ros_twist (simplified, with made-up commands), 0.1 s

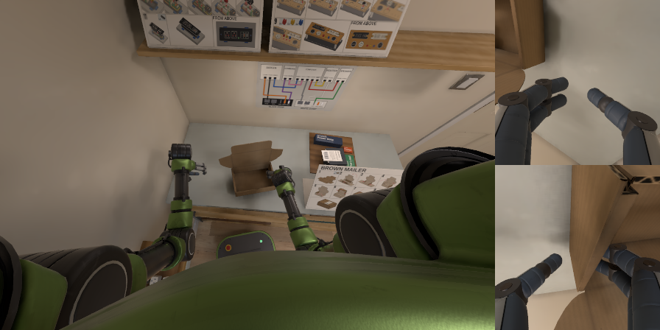R 487 -241 60, 52 22 -83, -16 97 16, 37, tips 0 -28 145, 12 26 146, -12 26 146. L 515 171 158, 8 -37 -92, -2 93 -37, 23, tips 0 21 146, 12 -19 146, -12 -20 147. Base. Camera 96 -12 965, 46 -8 -88, -18 -98 0

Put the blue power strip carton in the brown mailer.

right_twist: {linear: {x: -0.049, y: -0.027, z: 0.207}, angular: {x: -0.01, y: 0.54, z: 0.11}}
right_gripper: {position: 0.060}
right_thumb: {thumb_x: 0.000, thumb_y: 0.000, thumb_z: 0.000}
right_index: {index_x: 0.000, index_y: 0.000, index_z: 0.000}
right_middle: {middle_x: 0.000, middle_y: 0.000, middle_z: 0.000}
left_twist: {linear: {x: 0.000, y: 0.000, z: 0.000}, angular: {x: 0.00, y: 0.00, z: 0.00}}
left_gripper: {position: 0.024}
left_thumb: {thumb_x: 0.000, thumb_y: 0.000, thumb_z: 0.000}
left_index: {index_x: 0.000, index_y: 0.000, index_z: 0.000}
left_middle: {middle_x: 0.000, middle_y: 0.000, middle_z: 0.000}
cmd_vel: {linear: {x: 0.000, y: 0.000}, angular: {z: 0.00}}
